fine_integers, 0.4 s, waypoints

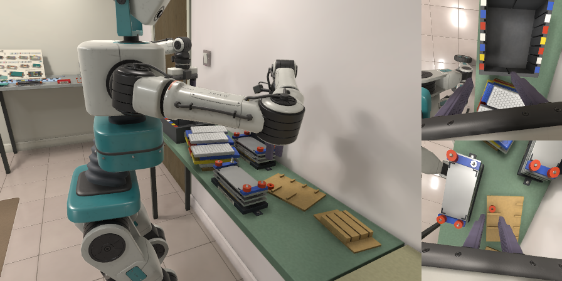R 470 -169 135, 0 0 -100, 96 27 0, 32. L 301 335 176, 0 0 -100, 94 35 0, 91. Base. Camera 1 -863 500, 32 87 -37, 94 -33 2
47014,-16851,13455,-18926,-25069,92,3211,30050,33524,17645,-17867,-25798,-42,9084,0,0,0

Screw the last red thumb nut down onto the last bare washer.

47154,-16812,2209,-17805,-25872,48,3211,30052,33512,17650,-17866,-25803,-25,9084,-1,-4,-2
